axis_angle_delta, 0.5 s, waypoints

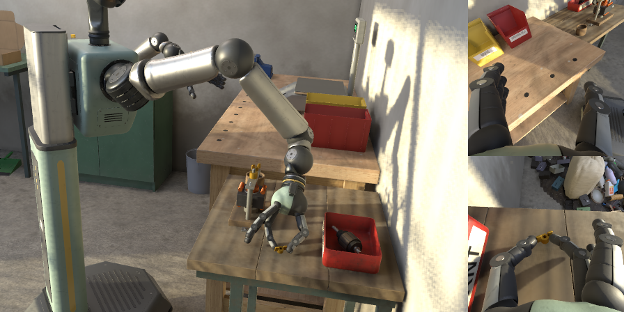R 264 -756 26, -55 -51 -66, -76 63 15, 19, tips 0 -24 145, 23 80 144, 0 13 148, -23 79 144. L 494 77 205, 29 -83 -48, -95 -19 -25, 126, tips 0 76 145, 23 -74 147, 0 -74 147, -23 -74 147. Camera -352 -1507 621, 49 79 -36, 86 -51 5

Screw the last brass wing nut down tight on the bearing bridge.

right position: 0.0 0.0 -0.5; rotation: 0.25 -0.41 -0.87 0.1; gripper: 0.4; thumb: 0.0 0.7 -0.2; index: 0.0 0.0 0.0; middle: 0.0 -1.3 -0.6; ring: 0.0 0.0 0.1
left position: 0.0 0.0 0.0; rotation: -0.81 0.13 0.58 0.1
